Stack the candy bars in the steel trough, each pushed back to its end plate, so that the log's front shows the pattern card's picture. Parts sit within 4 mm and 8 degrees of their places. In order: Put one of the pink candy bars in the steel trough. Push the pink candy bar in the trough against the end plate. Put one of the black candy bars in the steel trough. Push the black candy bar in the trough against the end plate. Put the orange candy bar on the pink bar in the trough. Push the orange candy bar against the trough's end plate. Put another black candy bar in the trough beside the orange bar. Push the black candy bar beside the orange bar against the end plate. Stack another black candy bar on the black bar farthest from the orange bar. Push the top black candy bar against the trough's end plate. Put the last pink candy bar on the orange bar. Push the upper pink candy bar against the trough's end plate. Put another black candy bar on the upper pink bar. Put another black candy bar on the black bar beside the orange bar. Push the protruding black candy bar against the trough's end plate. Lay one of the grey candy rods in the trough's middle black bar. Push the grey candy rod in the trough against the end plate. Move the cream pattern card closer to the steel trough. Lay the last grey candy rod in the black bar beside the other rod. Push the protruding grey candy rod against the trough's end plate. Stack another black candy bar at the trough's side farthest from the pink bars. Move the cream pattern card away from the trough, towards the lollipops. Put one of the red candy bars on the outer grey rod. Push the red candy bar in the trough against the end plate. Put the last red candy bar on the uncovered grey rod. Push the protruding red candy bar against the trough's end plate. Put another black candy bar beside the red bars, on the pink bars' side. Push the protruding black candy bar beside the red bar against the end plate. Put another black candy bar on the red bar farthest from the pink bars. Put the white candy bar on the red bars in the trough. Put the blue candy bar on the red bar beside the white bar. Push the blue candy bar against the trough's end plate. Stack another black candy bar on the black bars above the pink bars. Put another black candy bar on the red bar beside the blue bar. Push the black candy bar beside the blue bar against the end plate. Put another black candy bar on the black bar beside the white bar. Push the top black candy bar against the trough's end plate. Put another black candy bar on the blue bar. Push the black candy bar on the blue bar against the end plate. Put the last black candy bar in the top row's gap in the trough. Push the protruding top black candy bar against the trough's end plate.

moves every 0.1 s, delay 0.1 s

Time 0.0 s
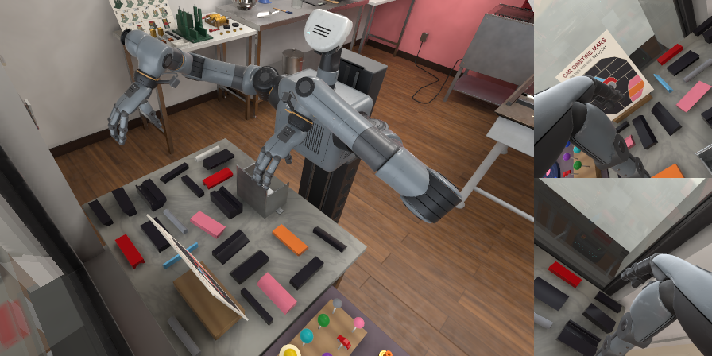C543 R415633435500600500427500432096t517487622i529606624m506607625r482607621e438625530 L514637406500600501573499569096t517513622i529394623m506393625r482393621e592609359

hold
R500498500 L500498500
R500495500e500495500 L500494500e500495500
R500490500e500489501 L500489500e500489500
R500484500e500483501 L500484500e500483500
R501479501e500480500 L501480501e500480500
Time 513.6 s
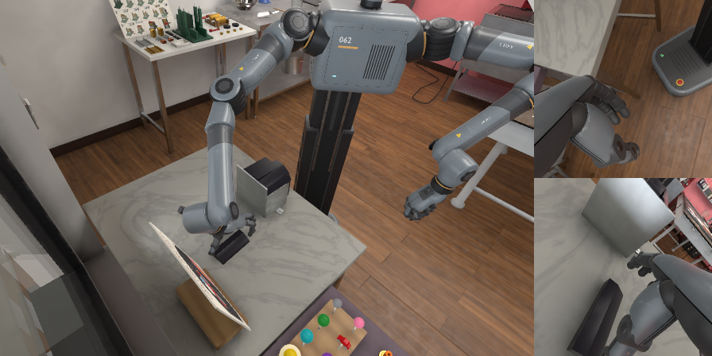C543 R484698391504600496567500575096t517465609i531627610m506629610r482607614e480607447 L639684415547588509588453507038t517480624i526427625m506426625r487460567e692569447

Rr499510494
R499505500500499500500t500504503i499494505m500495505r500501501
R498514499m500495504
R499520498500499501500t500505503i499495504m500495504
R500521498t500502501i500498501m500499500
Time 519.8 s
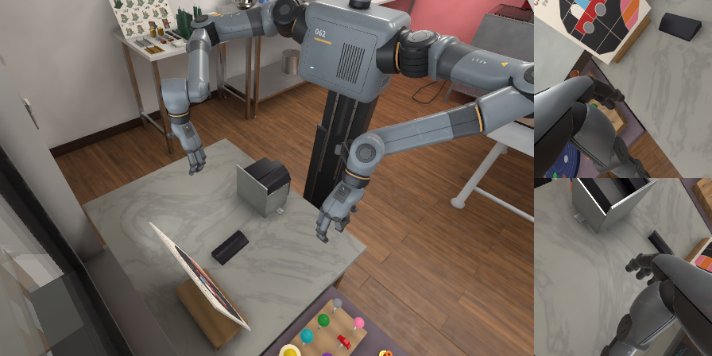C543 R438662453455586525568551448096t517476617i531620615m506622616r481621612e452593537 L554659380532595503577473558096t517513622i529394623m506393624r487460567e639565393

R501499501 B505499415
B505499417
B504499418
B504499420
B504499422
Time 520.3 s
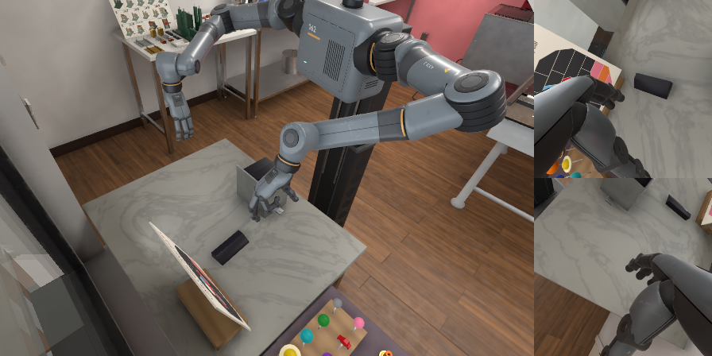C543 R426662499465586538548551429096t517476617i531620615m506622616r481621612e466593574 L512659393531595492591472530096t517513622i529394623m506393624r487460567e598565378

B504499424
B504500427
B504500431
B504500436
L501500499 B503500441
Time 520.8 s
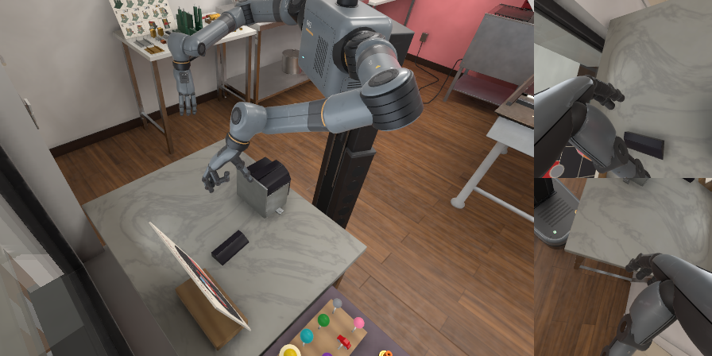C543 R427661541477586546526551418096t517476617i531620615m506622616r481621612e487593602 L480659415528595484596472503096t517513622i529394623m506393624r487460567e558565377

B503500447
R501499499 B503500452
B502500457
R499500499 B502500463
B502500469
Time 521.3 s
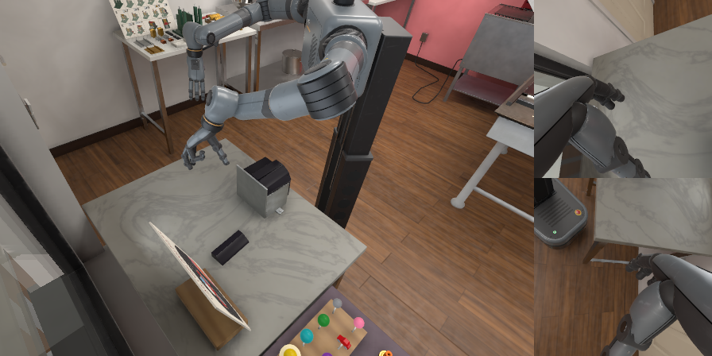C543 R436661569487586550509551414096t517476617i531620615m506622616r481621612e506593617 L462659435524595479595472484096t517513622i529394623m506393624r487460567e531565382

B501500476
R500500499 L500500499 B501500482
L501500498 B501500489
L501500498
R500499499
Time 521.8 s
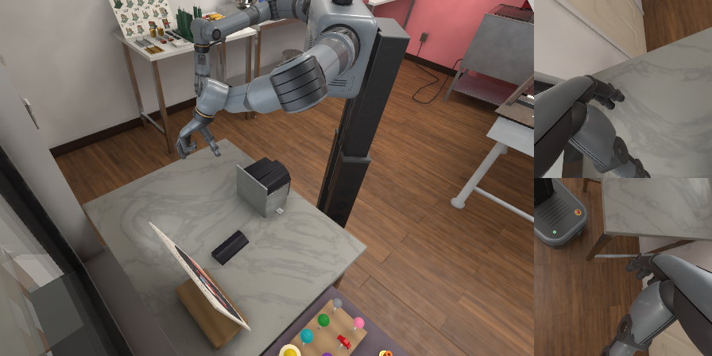C543 R440662581491586550502551414096t517476617i531620615m506622616r481621612e515594622 L456659445522595477593473476096t517513622i529394623m506393624r487460567e520565386

hold
hold
hold
hold
hold
hold
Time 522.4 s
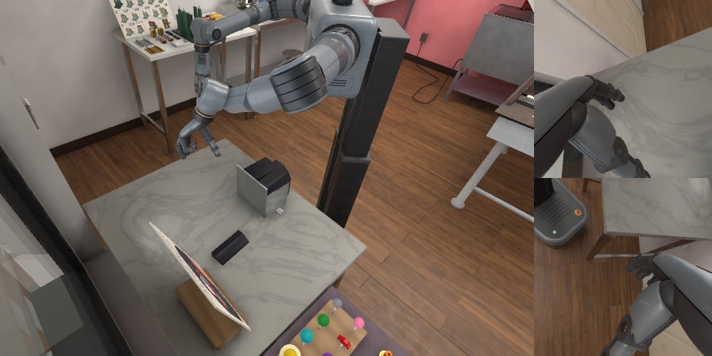C543 R440661580491586551502551414096t517476617i531620615m506622616r481621612e515594622 L456659445522595477593473476096t517513622i529394623m506393624r487460567e520565386

hold
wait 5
L503507495501496501500
L505514490501493502500
L507519485501490502500
L508521481502488503500
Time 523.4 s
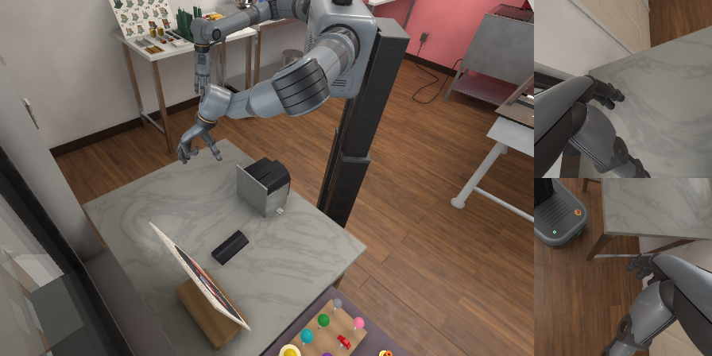C543 R440661580491586550502551414096t517476617i531620615m506622616r481621612e515594622 L457663442522595479595475482096t517513622i529394623m506393624r487460567e521566386

L509524477502486504500
L509526474502484504500
L510526472502483504500
L511525472501483504500
L511524471501484504500
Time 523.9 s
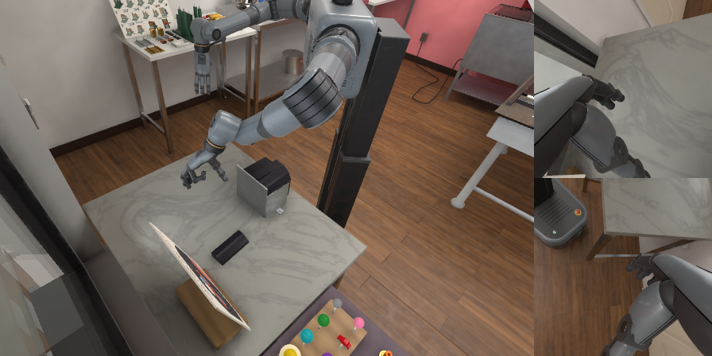C543 R440661580491586550502551414096t517476617i531620615m506622616r481621612e515594622 L462677428520597489598481511096t517513622i529394623m506393624r487460567e527570383

L511522470501484505500
L512520470501483505500
L513519470500483505500
L514518470500483505500
L515516470500483504500
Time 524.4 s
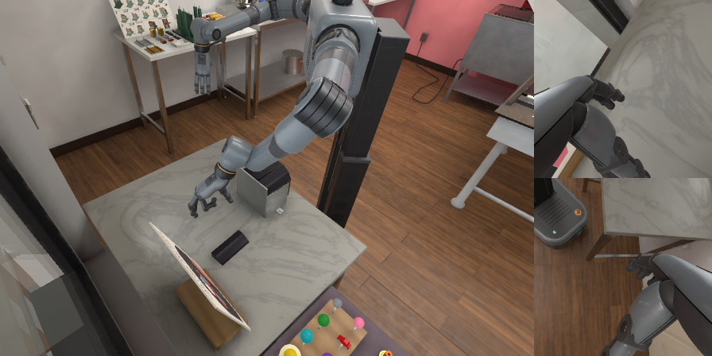C543 R440661580491586551502551414096t517476617i531620615m506622616r481621612e515594622 L469688412513599495591490541096t517513622i529394623m506393624r487460567e532574381

L516514470499484504500e505501499
L517513471499484505500
L517510475499485504500
L519509478499486503500
L519507482499488503500
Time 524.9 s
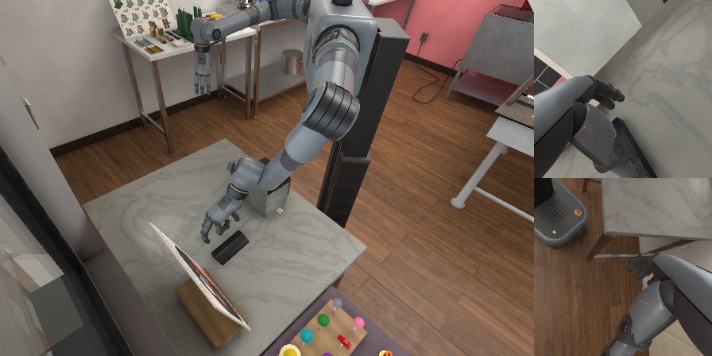C543 R440661580491586551502551414096t517476617i531620615m506622616r481621612e515594622 L478696397507600497575497567096t517513622i529394623m506393624r487460567e536575380

L517505487499490503500
L510502493
hold
L500500500
hold
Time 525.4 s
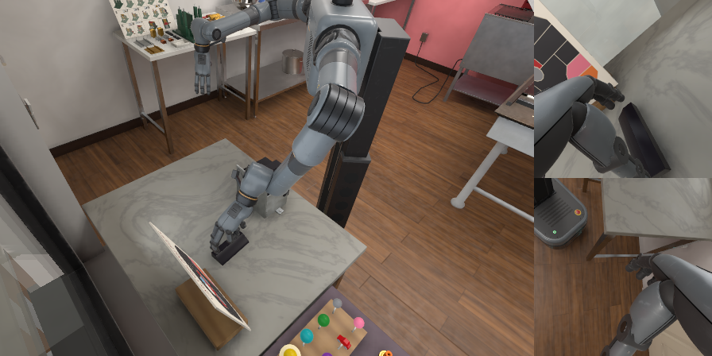C543 R440661580491586551502551414096t517476617i531620615m506622616r481621612e515594622 L484697392503600497566500575096t517513622i529394623m506393624r487460567e538575380

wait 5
Lt500503499i500497499m500498500r500500501
Lt500510495i501489494m500492496r500499512
Lt500517491i502480488m500486492r499478539
Lt500520486i502481486m500484489r495435545
Li501490491m500484488r493416525
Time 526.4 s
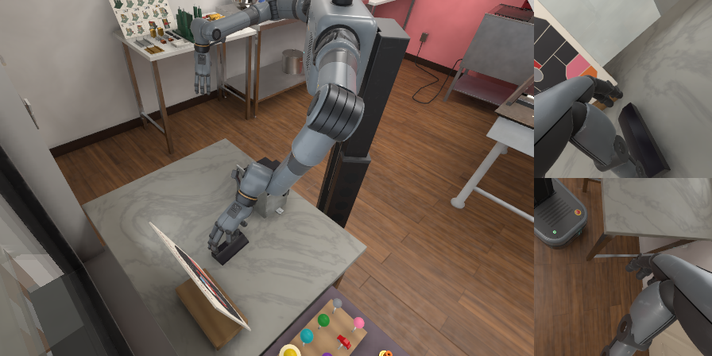C543 R440661580491586551502551414096t517476617i531620615m506622616r481621612e515594622 L484697392504600497567500575096t517522618i530384618m506386621r487459582e538575380

Lt500509492i501494493m500489490r494434502
Lm500493494
Lr499486493
L501501500t500498501i500501501m500502502r500498500
L501508500499499500500t500495503i499504504m500505504r500501502
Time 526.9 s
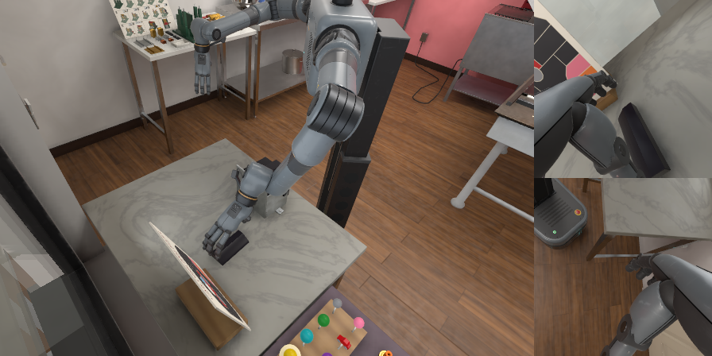C543 R440661580491586551502551414096t517476617i531620615m506622616r481621612e515594622 L484697392504600497567500575096t517537606i532371606m506369608r480374607e538575380

L501516500t500495503m500505504
L500520500500499500500t500496503i500504504m500503503
L500520500t500497503i500501501m500501501r500504503
L501516501t500499501i500501501m500501501r500502501
L502511501t500497504i499505504m500505504r501505504
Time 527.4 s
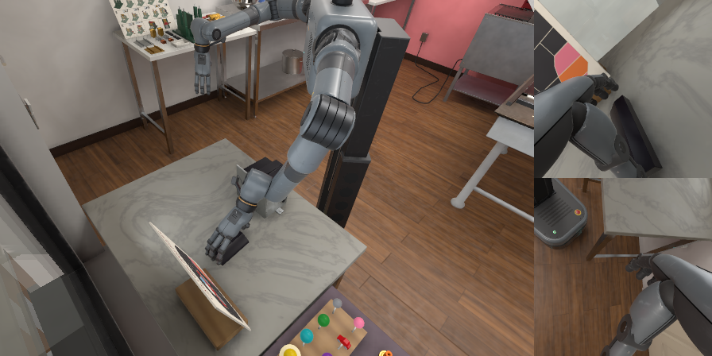C543 R440661580491586551502551414096t517476617i531620615m506622616r481621612e515594622 L484706392504600497566500576096t517531611i531375611m506374612r480376610e536582381

L501506501t500496504r500504504
Li499506504m500505504r500504503
Lt500497502i500501500m500505504r501505504
Lm500505503r501506504
Lm500506504
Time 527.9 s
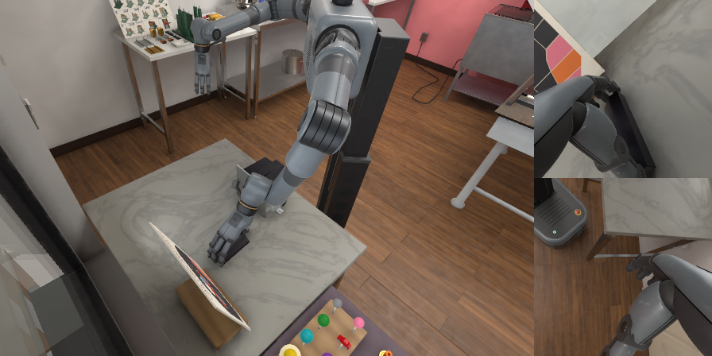C543 R440661580491586551502551414096t517476617i531620615m506622616r481621612e515594622 L484709392504600496565500576096t517527615i531380615m506380617r481382614e535585381

Lm500501500r501506503
Lt500498500i500499499r501506503
Lt500497501r501506503
Lt500496502r500505502
Lt500495502i500498499r500505501
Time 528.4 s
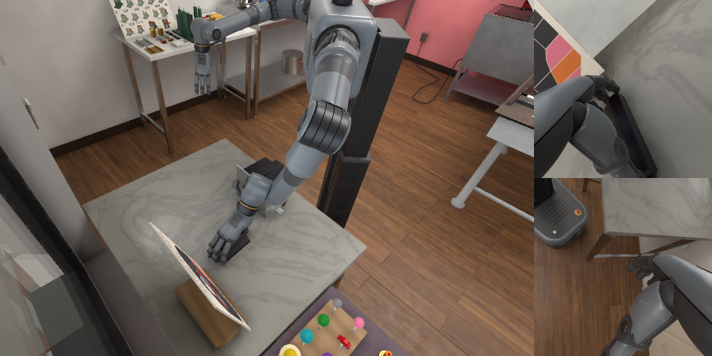C543 R440661580491586551502551414096t517476617i531620615m506622616r481621612e515594622 L484709392504600497565500576096t517523617i531379613m506383619r482391620e535585381

Lt500496501r500504500
L500500500t499498501i500501501m500501501r499491496
Lt499490504i500506503m500504501
Lt499481506i500511505m500507502
L500499500t500478506i500510505m500508502
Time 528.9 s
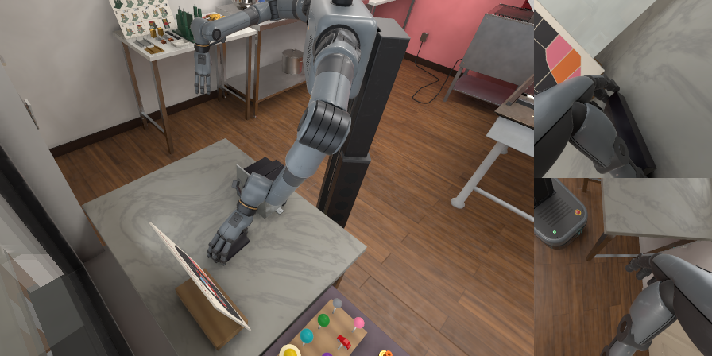C543 R440661580491586551502551414096t517476617i531620615m506622616r481621612e515594622 L484709392504600496566500576096t517519619i531379613m506383619r481388618e535585381

L500491501i500508503m500509502
L499480503499502500500t501482504m500510502
L493477510499508500500i500509504m500511503r500501500e503482498
L487479518500513500500i500509504e498487500
L479484527500516500500i500509504
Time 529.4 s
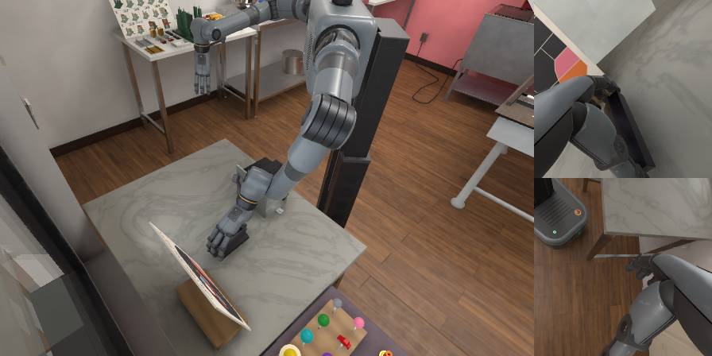C543 R440661580491586551502551414096t517476617i531620615m506622616r481621612e515594622 L483702394504600496569501572096t517514620i531382614m506382619r481385617e536580380

L472489531500518499500
L467494534500519500500
L467497535500519500500
L468498534500519500500
L470498533500518500500
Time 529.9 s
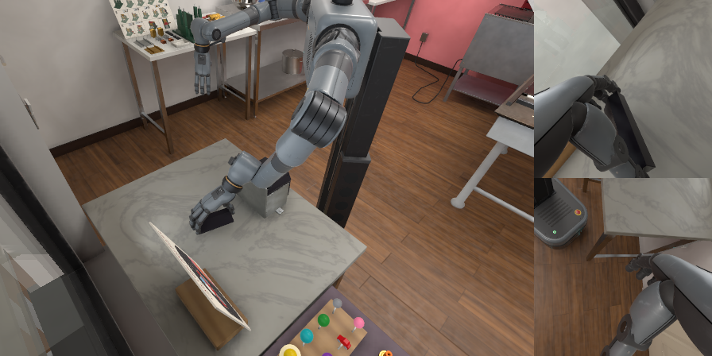C543 R440661580491586551502551414096t517476617i531620615m506622616r481621612e515594622 L468697411503600494590500544096t517514620i530382615m506383619r481386617e530581382

L472499531500518500500t502484504e480507508
L473498529501519500500e481504508
L476498527501519500500e483504508
L478497526500519500500
L480496523500518501500
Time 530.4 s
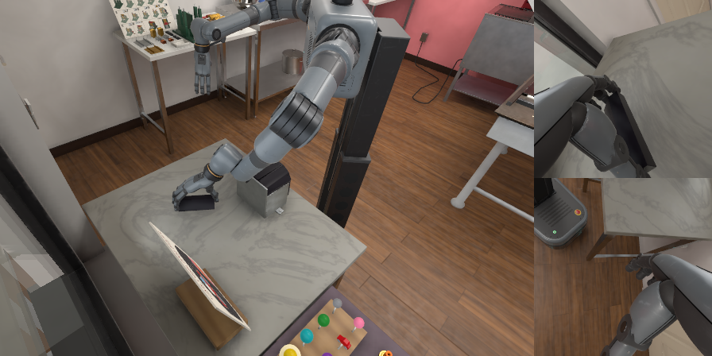C543 R440661580491586551502551414096t517476617i531620615m506622616r481621612e515594622 L452696428501600494600500509096t518515620i530382615m506383619r481386617e520585386

L482495521500518501500
L485494519500518500500
L487494516500516500500
L489495513500514500500
L492495509500511500500
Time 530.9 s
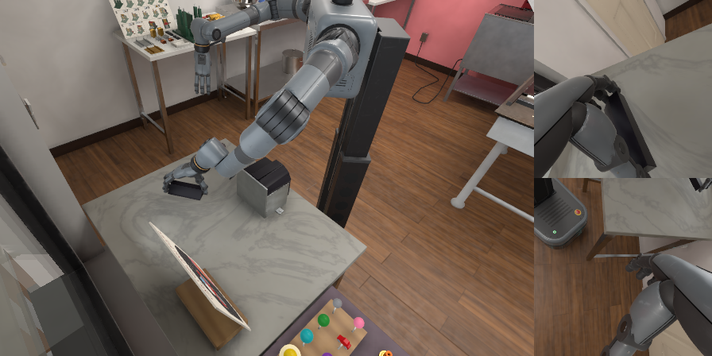C543 R440661580491586551502551414096t517476617i531620615m506622616r481621612e515594622 L443694439498600494597500475096t518515620i530382615m506383619r481386617e514585389

L496496505501506500500
hold
hold
hold
hold
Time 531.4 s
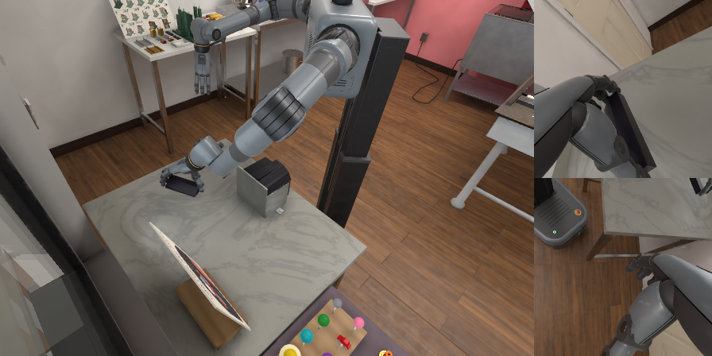C543 R440661580491586551502551414096t517476617i531620615m506622616r481621612e515594622 L440693442498600495594500465096t518515620i530382615m506383619r481386617e512585390

B499500505
B498500515
B498500528
R501499498 L502500498t499484504i500509504m499511503 B497500541
R500499497 B495500551
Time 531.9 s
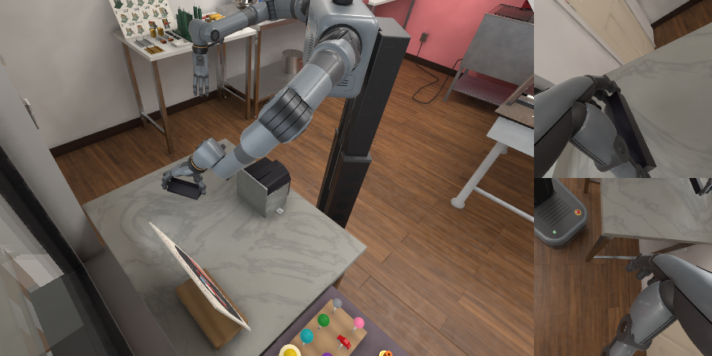C543 R438662575489586550505551414096t517476617i531620615m506622616r481621612e511594620 L443693437498600495595500469096t518515620i530382615m506383619r481386617e517585388

B494500559
L501499499 B494500564
R501499500 B493500570
R500500500 B492499575
L501499500 B492499577
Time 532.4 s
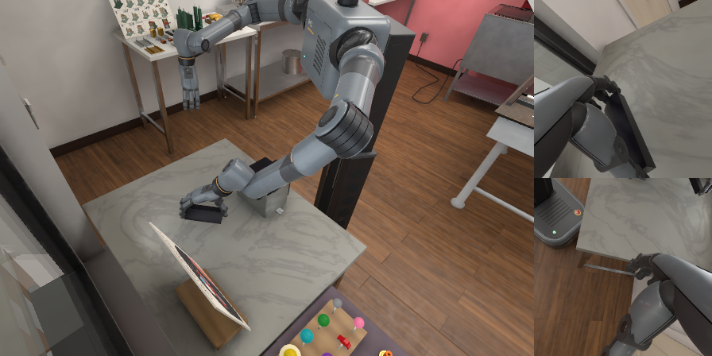C543 R429661543478586546524551417096t517476617i531620615m506622616r481621612e490594603 L466693410499600495600500491096t517515620i530382615m506383619r481386617e549585379

B493499578
B493499576
B493499571
B493499566
Lt502484504i500509503m499511502 B494500559
